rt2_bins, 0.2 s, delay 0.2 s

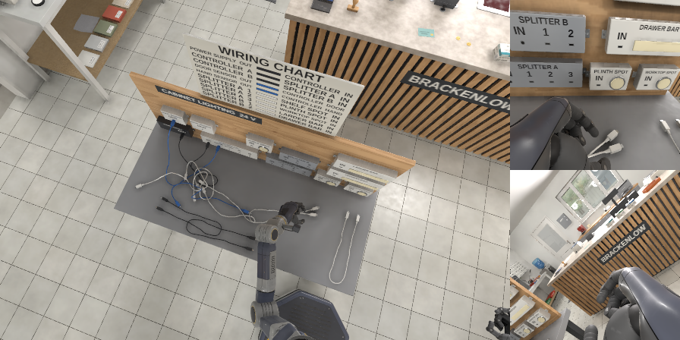R 400 -444 181, 34 93 -15, 94 -34 0, 18, tips 17 24 106, 17 71 108, 7 43 75, -10 40 66, -21 39 59. L 535 289 96, 14 -63 -76, -98 -21 0, 18, tips 15 -24 124, 15 -70 125, 6 -44 74, -10 -40 66, -21 -39 59. Base. Camera 249 405 1402, 30 10 -95, 34 -94 0

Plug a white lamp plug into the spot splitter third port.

0 128 128 128 128 128 128 205 128 128 128 128 128 128 128 128 128 128 128 128 128 128 128 134 119 110 128 129 127 207 128 128 128 128 128 128 128 128 128 128 128 128 128 128 128 128 128 128
